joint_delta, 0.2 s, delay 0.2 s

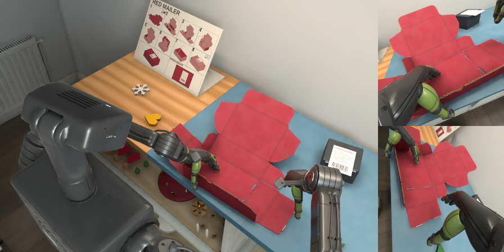R joints 61 58 -53 97 84 -74 -14, 500 -277 976, -8 -8 -99, 68 72 -12, 96, tips 15 -12 123, 21 106 124, 4 107 126, -12 107 121, -28 105 102. L joints 58 32 -80 117 30 -73 93, 439 4 886, -4 -36 -93, -100 -1 5, 96, tips 16 8 123, 21 -106 124, 4 -107 125, -13 -107 122, -28 -102 103. Torso joints 437. Base. Camera -141 -454 1893, 51 47 -72, 68 -74 0

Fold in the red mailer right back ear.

R496500509464528503429500t500501500i500500500m500500500r500501500l500500500 L498501501487518511492500t499500500m500499500r497498500l500498498 B500500500
